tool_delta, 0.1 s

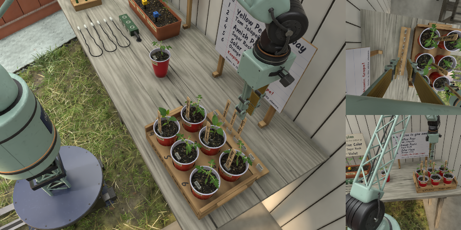R 248 677 522, -2 100 0, -87 -2 -49, 26. Base. Camera 1672, 0 80 59, 100 -1 0

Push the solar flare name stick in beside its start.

R502496510502501500500 B500500500
